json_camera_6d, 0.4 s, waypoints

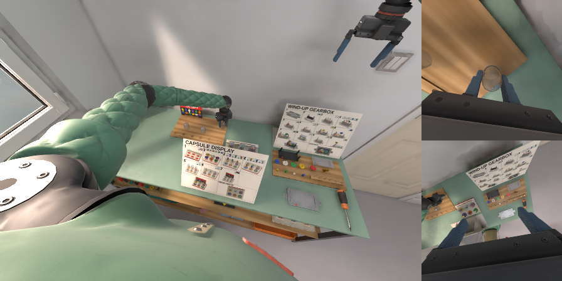R 529 -294 530, 0 61 79, 93 29 -23, 110. L 92 -118 1097, 0 61 79, 96 -24 18, 39. Base. Head 22 52. Camera 838, 0 -61 -79
{"right": {"position": [0.529, -0.294, 0.530], "rotation": [0.375, -0.736, 0.564, 0.927, 0.295, -0.232], "gripper": 0.110}, "left": {"position": [0.092, -0.118, 1.097], "rotation": [-0.296, -0.758, 0.582, 0.955, -0.236, 0.179], "gripper": 0.039}, "base": [0.000, 0.000, 0.000], "head": [0.384, 0.906]}

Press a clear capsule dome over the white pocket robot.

{"right": {"position": [0.530, -0.294, 0.530], "rotation": [0.375, -0.736, 0.563, 0.927, 0.294, -0.233], "gripper": 0.110}, "left": {"position": [0.092, -0.123, 1.091], "rotation": [-0.297, -0.758, 0.581, 0.955, -0.237, 0.179], "gripper": 0.036}, "base": [0.000, 0.000, 0.000], "head": [0.383, 0.903]}
